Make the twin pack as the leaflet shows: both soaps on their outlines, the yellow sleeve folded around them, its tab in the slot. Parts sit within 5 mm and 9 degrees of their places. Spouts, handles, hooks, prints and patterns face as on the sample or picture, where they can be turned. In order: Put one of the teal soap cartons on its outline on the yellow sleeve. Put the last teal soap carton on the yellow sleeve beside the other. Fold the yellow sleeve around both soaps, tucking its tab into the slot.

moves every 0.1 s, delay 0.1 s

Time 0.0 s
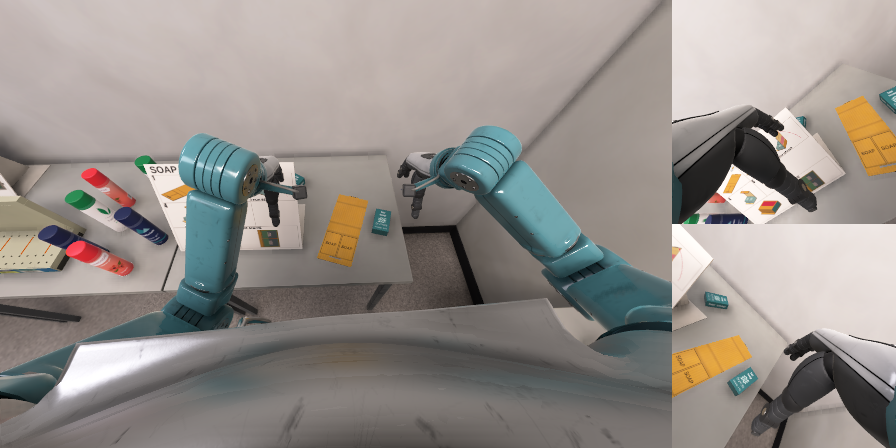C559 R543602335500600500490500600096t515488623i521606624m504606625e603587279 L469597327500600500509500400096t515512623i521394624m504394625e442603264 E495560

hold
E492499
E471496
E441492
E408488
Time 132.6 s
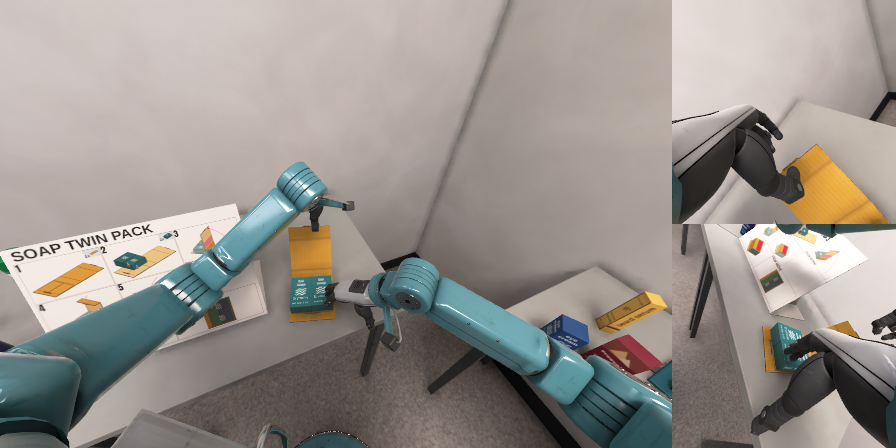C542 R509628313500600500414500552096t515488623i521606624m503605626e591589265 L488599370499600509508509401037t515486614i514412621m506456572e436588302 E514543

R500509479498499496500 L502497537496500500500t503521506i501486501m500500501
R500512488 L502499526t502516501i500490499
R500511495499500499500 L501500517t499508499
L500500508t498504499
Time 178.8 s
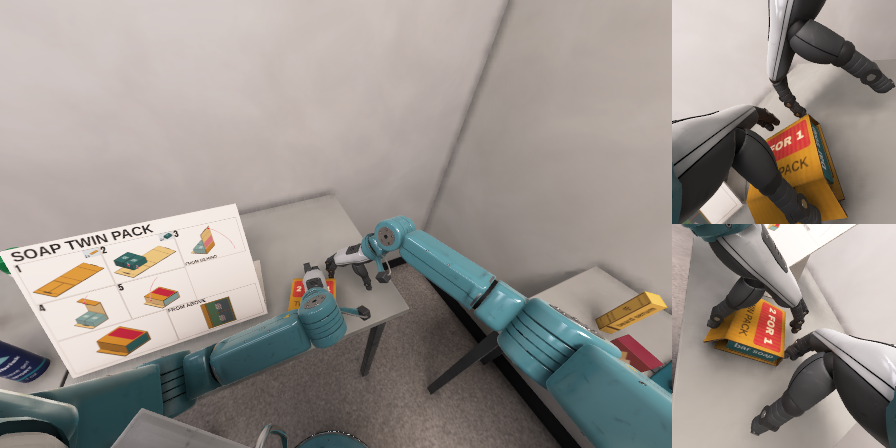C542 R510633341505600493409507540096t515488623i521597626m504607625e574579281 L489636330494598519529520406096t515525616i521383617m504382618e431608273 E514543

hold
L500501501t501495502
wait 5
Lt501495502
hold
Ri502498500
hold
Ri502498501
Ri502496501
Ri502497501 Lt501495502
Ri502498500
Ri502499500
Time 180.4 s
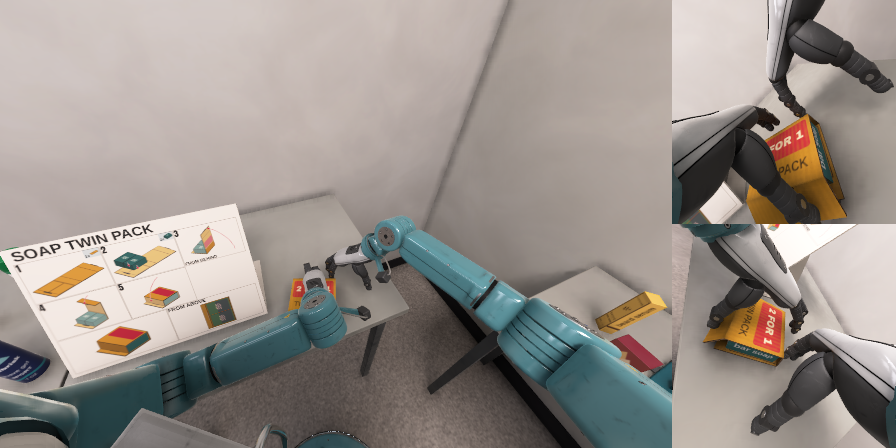C542 R510633341505600493409507540096t515488623i521596627m504607625e574579281 L489636330494598519529520406096t515524616i521383617m504382618e431608273 E514543

hold
hold
hold
hold
Ri502498501
hold
Ri502497501
Lt502496502
Ri502498500
Ri502499500
hold
Lt501496502
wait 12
R500501498 L500500501
R500501496 L500499501502500501500
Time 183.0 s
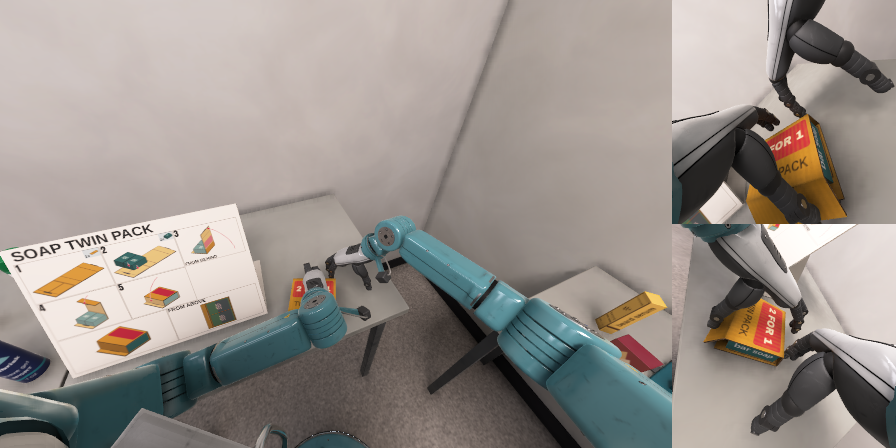C542 R510633341505600493409507540096t515488623i521597626m504607625e574579281 L489636330494598519529520406096t515524616i521383617m504382618e431608273 E514543

R501501495 L500498501503500501500
R501500495 L500497501503499501500
R500500495 L500497502503499501500
R500501495i503497501 L500497502503500501500t503496502
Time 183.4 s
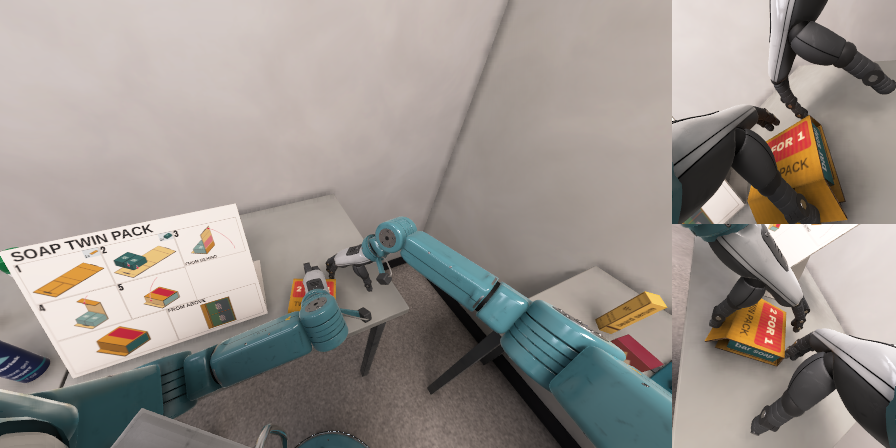C542 R510633340505600493409507540096t515488623i520598626m504607625e575579280 L489635330493597521529522407096t514524616i521383617m504382618e431608273 E514543

R500501495 L500496502504500501500
L500496503504499501500
L500496503504499501500
R499501496 L500496503505500501500t504495502
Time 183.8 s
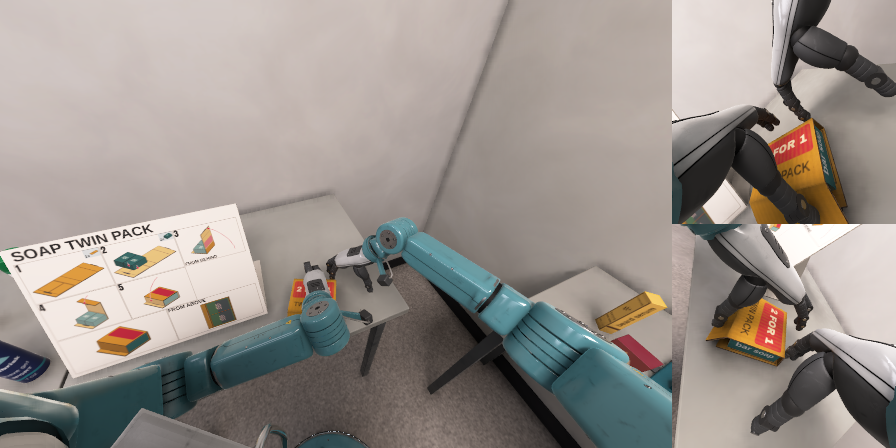C542 R511633339505600493409507541096t515488623i520598626m504607625e576580280 L489634330492596525529526408096t514525616i521383617m504382618e432608273 E514543

Ri504497500 L500496503505500501500
L500497503505499501500t504494502
L500497504506499501500
Ri504495502 L500497504506499501500t504494502
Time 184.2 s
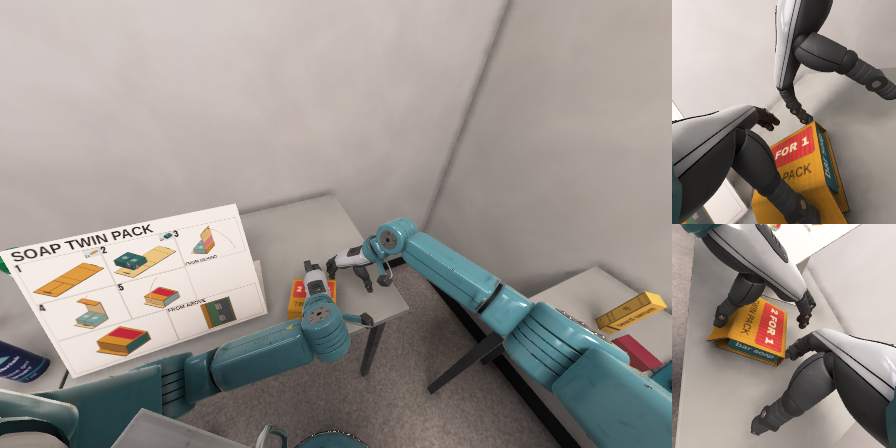C542 R511633339505600493409507541096t515488623i520598626m504607625e576580280 L489633330490595530528532409096t514525616i521383617m504382618e431608273 E514543

Ri505494502 L500496504506499501500
L500496504505499501500t505494502
Ri505496501
hold
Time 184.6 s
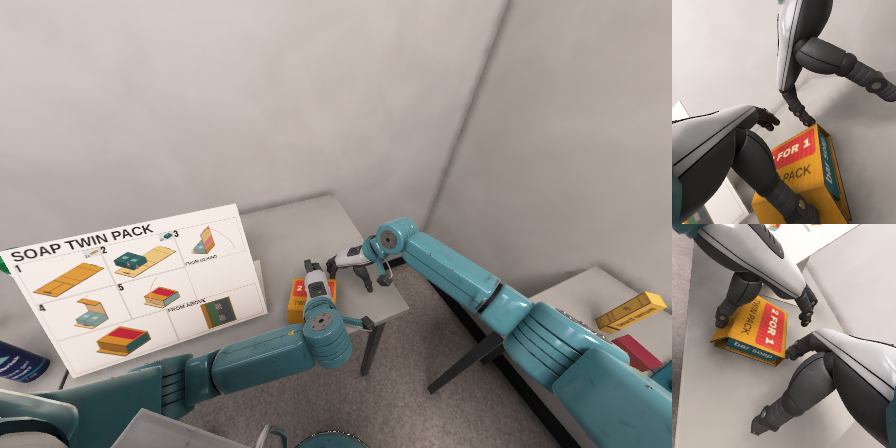C542 R511633339505600494409507541096t515488623i520597626m504607625e576580280 L489632330489593536527538411096t514524616i521383617m504382618e431609273 E514543

L500499503502499500500t506495502
Ri506497500
Ri506498500 Lt507495502
hold
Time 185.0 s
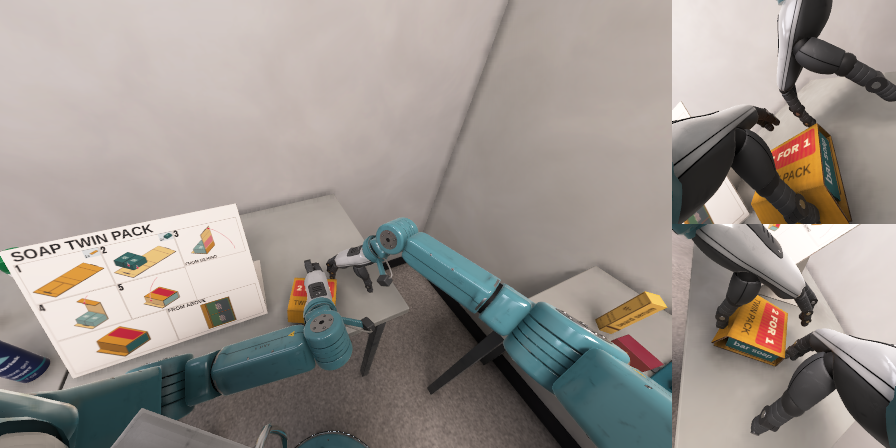C542 R511633339505600494409507541096t515488623i520597626m504607625e576580280 L489632330488592536527538412096t515523616i521383617m504382618e431609272 E514543

hold
Ri505497501 Lt506496502
Ri505496501
hold
Ri505495501 Lt506496502
hold
